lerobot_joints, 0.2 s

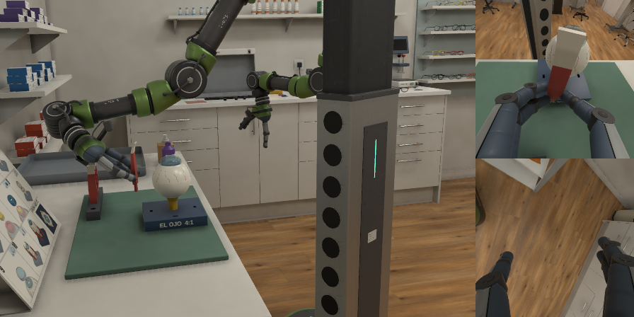R joints 0 7 88 0 -110 0, 538 -221 59, 42 0 -91, 91 0 42, 126, tips 0 -75 146, 12 74 147, -12 74 147. L joints 65 27 55 -55 -112 -130, 144 611 128, -48 -63 -61, -79 61 1, 14, tips 0 16 146, 12 -17 147, -12 -13 146. Torso joints 789. Base. Camera -913 1221 448, 71 -66 -23, -68 -73 -2
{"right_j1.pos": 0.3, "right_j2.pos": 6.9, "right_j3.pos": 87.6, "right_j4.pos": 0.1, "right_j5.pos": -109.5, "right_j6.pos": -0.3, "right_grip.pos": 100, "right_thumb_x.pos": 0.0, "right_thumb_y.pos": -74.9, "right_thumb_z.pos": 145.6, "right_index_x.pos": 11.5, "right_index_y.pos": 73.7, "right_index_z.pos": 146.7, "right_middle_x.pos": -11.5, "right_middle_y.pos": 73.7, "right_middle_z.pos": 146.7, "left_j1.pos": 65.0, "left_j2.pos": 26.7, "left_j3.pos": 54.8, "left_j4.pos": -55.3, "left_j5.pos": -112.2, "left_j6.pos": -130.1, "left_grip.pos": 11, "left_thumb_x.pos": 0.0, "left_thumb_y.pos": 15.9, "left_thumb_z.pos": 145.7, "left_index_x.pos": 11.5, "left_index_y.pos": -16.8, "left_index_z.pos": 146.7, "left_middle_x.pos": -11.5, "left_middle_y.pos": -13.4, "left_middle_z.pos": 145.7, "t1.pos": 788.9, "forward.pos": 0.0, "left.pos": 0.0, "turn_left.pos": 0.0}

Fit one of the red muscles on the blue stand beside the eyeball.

{"right_j1.pos": 0.3, "right_j2.pos": 6.9, "right_j3.pos": 87.6, "right_j4.pos": 0.1, "right_j5.pos": -109.5, "right_j6.pos": -0.3, "right_grip.pos": 100, "right_thumb_x.pos": 0.0, "right_thumb_y.pos": -74.8, "right_thumb_z.pos": 145.6, "right_index_x.pos": 11.5, "right_index_y.pos": 73.6, "right_index_z.pos": 146.8, "right_middle_x.pos": -11.5, "right_middle_y.pos": 73.6, "right_middle_z.pos": 146.8, "left_j1.pos": 70.8, "left_j2.pos": 28.4, "left_j3.pos": 47.3, "left_j4.pos": -53.3, "left_j5.pos": -109.4, "left_j6.pos": -124.7, "left_grip.pos": 0, "left_thumb_x.pos": 0.0, "left_thumb_y.pos": 11.8, "left_thumb_z.pos": 144.0, "left_index_x.pos": 11.5, "left_index_y.pos": -11.1, "left_index_z.pos": 144.9, "left_middle_x.pos": -11.5, "left_middle_y.pos": -12.8, "left_middle_z.pos": 145.4, "t1.pos": 788.9, "forward.pos": 0.1, "left.pos": 0.0, "turn_left.pos": 0.0}
